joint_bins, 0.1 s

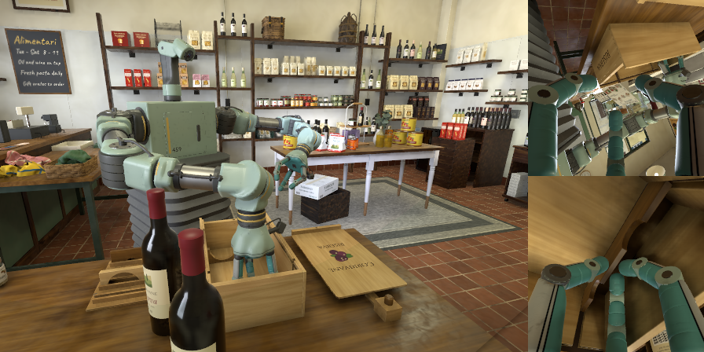R joints 82 21 -88 62 -132 101 -139, 638 -169 882, 7 -4 -100, 85 -51 8, 12, tips 0 -18 147, 10 7 145, -9 7 146. L joints 66 76 -75 121 -71 53 26, 406 199 991, 13 -81 -57, 98 21 -7, 49, tips 0 33 146, 28 -16 146, -28 -17 146. Torso joints 370. Base. Camera 1023 -528 1282, -68 69 -27, 71 70 0

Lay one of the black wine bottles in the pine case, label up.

135 130 128 131 131 133 128 30 128 128 128 128 128 128 128 128 128 128 128 128 128 128 128 128 90 128 128 128 128 128 128 128 128 128 128 128 128 128
